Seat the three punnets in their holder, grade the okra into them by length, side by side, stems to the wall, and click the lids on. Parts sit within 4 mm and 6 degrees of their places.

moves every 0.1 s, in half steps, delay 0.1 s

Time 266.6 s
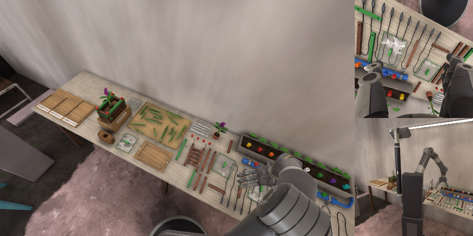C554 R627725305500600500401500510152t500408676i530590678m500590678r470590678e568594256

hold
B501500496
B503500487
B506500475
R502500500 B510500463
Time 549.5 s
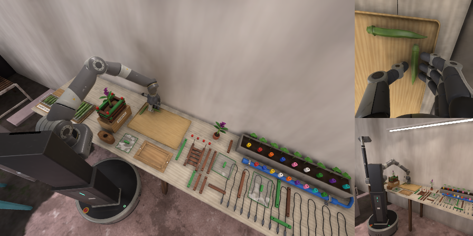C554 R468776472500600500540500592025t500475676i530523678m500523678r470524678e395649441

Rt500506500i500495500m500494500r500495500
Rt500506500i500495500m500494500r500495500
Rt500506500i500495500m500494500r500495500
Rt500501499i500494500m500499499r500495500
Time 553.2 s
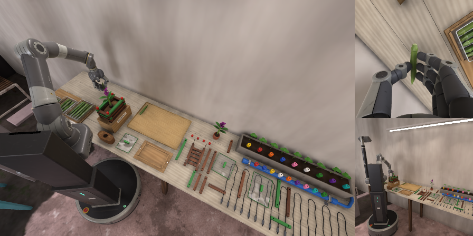C554 R354749507508600504413509452009t500483676i530516679m500515679r470516678e333621428

R406502494502434498500e462494478
R408502492502434500500e462496476
R410504488502436500500
R410506486502436500500e470496480
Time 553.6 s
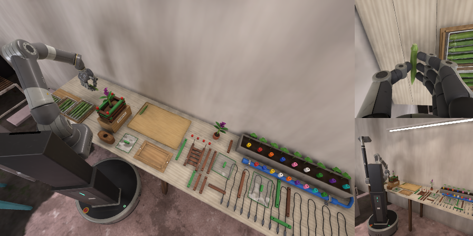C554 R333750506506599509447511416009t500483676i530516679m500515679r470516678e323620423

R410508482502436500500t500506498i500496498m500496499r500496498e470496480
R410512476502436500500e476496482
R412510474502436500500e474498480
R414510470502434500500
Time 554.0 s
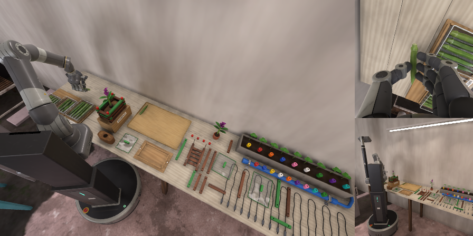C554 R310752500500599512500512401010t500483676i530515678m500515679r470515678e315619417

R412514466502434502500e480498484
R414514462502436502500e478500484
R416516460502436502500
R416518456502436502500e486502490
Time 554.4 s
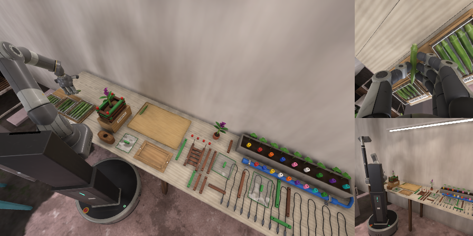C554 R291756492493599512548514413010t500483676i530515678m500515679r470515678e311619414

R420518452502436502500e482504488
R422518448502438502500
R428520450500442502500
R450528464500458502500e480516498
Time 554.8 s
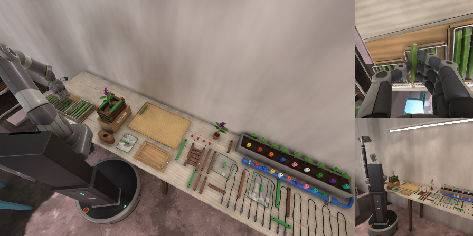C554 R275759482488599509579515441010t500483676i530515678m500515679r470515678e308620412

R470536480500476502500
R486534490500490502500
R500526498
R502512500500500500500
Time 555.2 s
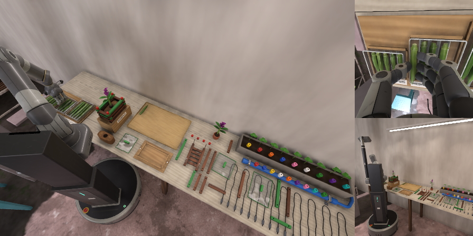C554 R270767478486599507588516454010t500483676i530515678m500515679r470515678e305625413

R500502500
R500500500
hold
hold
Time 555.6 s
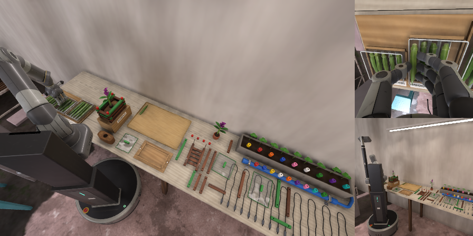C554 R270768478486599507588516455010t500483676i530515678m500515679r470515678e304625413

hold
R502498498500498500500
R506498500t500505498i500498499m500497499r500498499
Rt500502500i500499500m500499500r500499500
